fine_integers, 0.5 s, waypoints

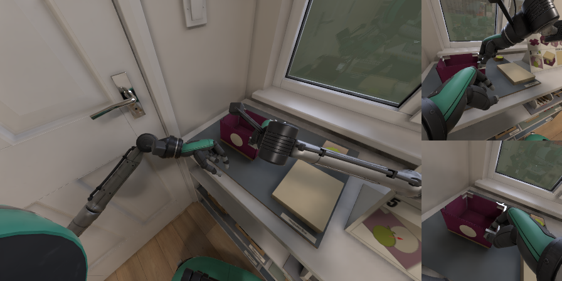R 524 2 111, 29 33 -90, 89 -45 12, 0, tips 17 38 124, 17 56 126, 7 45 63, -10 43 56, -22 42 51. L 404 81 92, -22 -67 -71, -80 54 -26, 5, tips 15 -32 125, 15 -61 125, 6 -44 74, -10 -40 66, -22 -39 60. Base. Camera 177 26 458, 65 24 -72, 28 -96 -6
52374,234,11146,-24854,-15736,-6465,0,1729,3809,12448,1661,5575,12574,658,4467,6314,-1011,4339,5572,-2188,4199,5120,40382,8122,9186,10558,-22697,7498,512,1513,-3246,12454,1547,-6132,12529,639,-4384,7423,-996,-3984,6600,-2151,-3861,5981,0,0,0

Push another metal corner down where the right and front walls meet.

52401,254,10851,-24863,-15740,-6400,943,1628,2718,12351,1557,6639,12479,659,4467,6514,-1011,4139,5972,-2088,3999,5320,40427,8137,9214,10558,-22696,7496,509,1566,-3272,12454,1535,-6121,12527,635,-4386,7435,-1000,-3976,6602,-2107,-3914,5939,-1,-2,-1
